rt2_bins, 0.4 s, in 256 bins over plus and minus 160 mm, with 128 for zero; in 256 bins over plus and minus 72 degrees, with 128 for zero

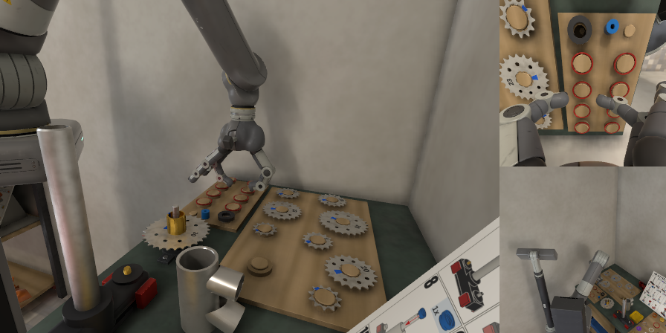R 528 -91 52, -1 0 -100, -68 73 0, 44, tips 0 -35 158, 30 124 157, 0 33 160, -30 124 157. Camera 259 -678 320, 43 85 -31, 90 -44 4

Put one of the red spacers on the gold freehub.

0 130 129 121 128 128 132 180 128 128 128 128 128 128 128 128 128 128 128 128
